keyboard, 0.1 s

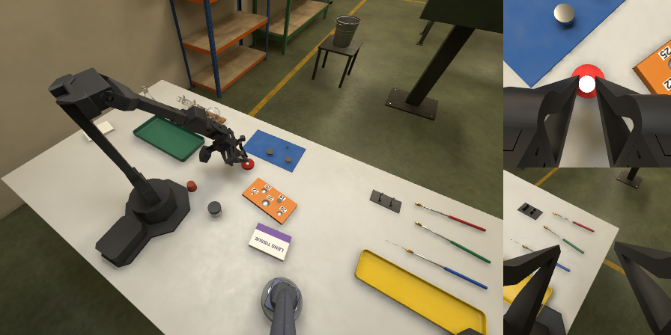R 672 438 94, 10 69 72, 99 -13 -2, 66. L -25 621 520, 54 84 8, 19 -2 -98, 19. Camera 661, 0 79 61, 100 0 0

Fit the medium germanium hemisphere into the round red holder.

L> d3 f3 s2 e1 x2
